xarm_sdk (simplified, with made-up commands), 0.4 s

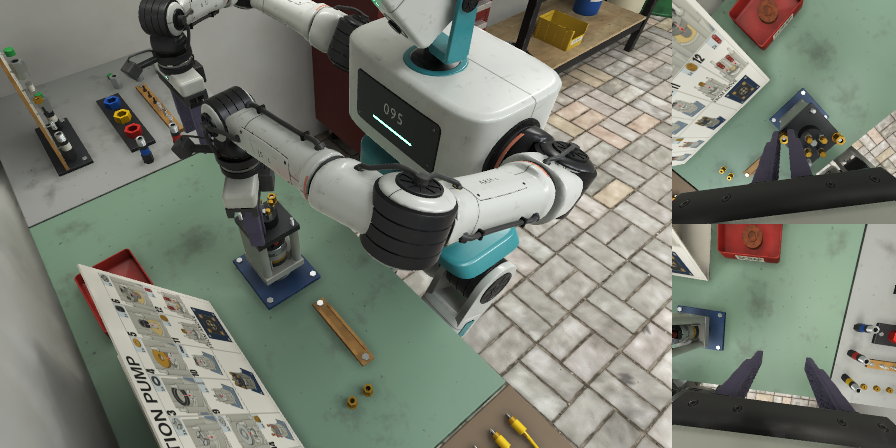R 377 -361 192, 0 0 -100, 4 -100 0, 77. L 401 -50 184, 0 0 -100, -54 -84 0, 14. Base. Camera 574 458 815, -36 -54 -76, -82 57 -1
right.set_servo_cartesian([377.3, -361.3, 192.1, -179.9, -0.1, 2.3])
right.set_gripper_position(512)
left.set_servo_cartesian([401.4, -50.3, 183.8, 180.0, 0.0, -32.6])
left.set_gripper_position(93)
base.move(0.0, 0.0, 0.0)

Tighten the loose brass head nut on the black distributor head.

right.set_servo_cartesian([377.2, -360.8, 192.3, -180.0, 0.0, 2.3])
left.set_servo_cartesian([401.2, -48.3, 183.8, 179.9, 0.0, -86.6])
left.set_gripper_position(0)
base.move(-0.1, 0.0, 0.0)
